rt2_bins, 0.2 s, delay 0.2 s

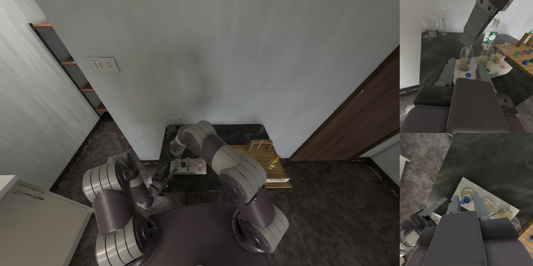R 484 107 146, 29 20 -94, 57 -82 0, 33. L 426 142 103, 85 -50 -18, -51 -86 -1, 50. Base. Head -6 49. Camera 21 -6 892, 66 -7 -75, -10 -100 0

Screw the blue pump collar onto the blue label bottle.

0 128 128 136 128 128 128 164 128 128 128 128 128 128 119 128 128 128 128 128
